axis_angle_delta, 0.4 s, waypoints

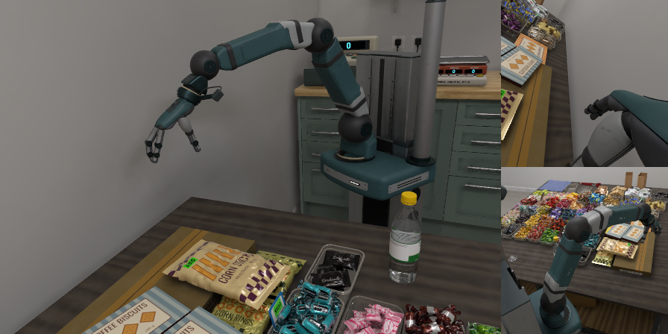R 684 3 282, 0 -1 -100, 100 -1 0, 96, tips 15 -12 123, 21 106 124, 4 106 125. Camera 947 924 601, -43 -82 -37, -87 49 -8

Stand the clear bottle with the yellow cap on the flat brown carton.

position: -1.4 1.6 0.0; rotation: -0.01 0.00 1.00 1.5; gripper: 7.9; thumb: 0.0 1.2 0.1; index: 0.0 -1.3 0.1; middle: 0.0 -1.2 0.0
